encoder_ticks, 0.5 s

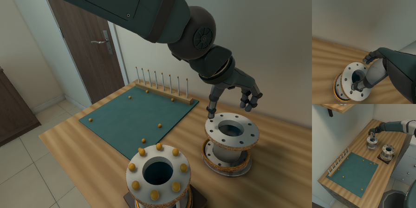R joints 18 42 82 19 7, 719 -201 164, 4 6 -100, 91 -41 1, 79, tips 15 0 124, 21 93 125, 5 95 125. Torso joints 619. Base. Camera 403 -362 425, 44 70 -57, 79 -61 -13
2258,2521,2977,2261,2127,79,15,0,124,21,93,125,5,95,125,619,0,0,2048

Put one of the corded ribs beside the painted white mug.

2153,2538,2930,2262,2093,35,15,22,124,21,70,125,5,71,125,619,0,0,2048
